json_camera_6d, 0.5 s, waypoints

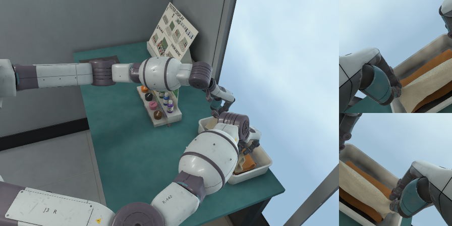R 292 150 1028, -3 71 70, 89 -29 34, 2, tips 20 43 153, 31 62 155, 6 68 151. L 228 5 1154, -4 71 70, -96 18 -23, 0, tips 22 -46 152, 29 -57 153, 7 -57 153. Base. Camera 968, 4 -71 -70
{"right": {"position": [0.292, 0.150, 1.028], "rotation": [-0.449, -0.638, 0.625, 0.893, -0.294, 0.342], "gripper": 0.002, "thumb": [0.020, 0.043, 0.153], "index": [0.031, 0.062, 0.155], "middle": [0.006, 0.068, 0.151]}, "left": {"position": [0.228, 0.005, 1.154], "rotation": [0.291, 0.682, -0.671, -0.956, 0.179, -0.233], "gripper": 0.000, "thumb": [0.022, -0.046, 0.152], "index": [0.029, -0.057, 0.153], "middle": [0.007, -0.057, 0.153]}, "base": [0.000, 0.000, 0.000]}

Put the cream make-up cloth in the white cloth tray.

{"right": {"position": [0.331, 0.168, 1.068], "rotation": [-0.450, -0.638, 0.625, 0.892, -0.296, 0.340], "gripper": 0.000, "thumb": [0.025, 0.073, 0.141], "index": [0.028, 0.042, 0.146], "middle": [0.006, 0.068, 0.150]}, "left": {"position": [0.257, 0.029, 1.196], "rotation": [0.291, 0.683, -0.671, -0.956, 0.178, -0.233], "gripper": 0.000, "thumb": [0.025, -0.071, 0.142], "index": [0.028, -0.041, 0.146], "middle": [0.007, -0.051, 0.150]}, "base": [0.000, 0.000, 0.000]}
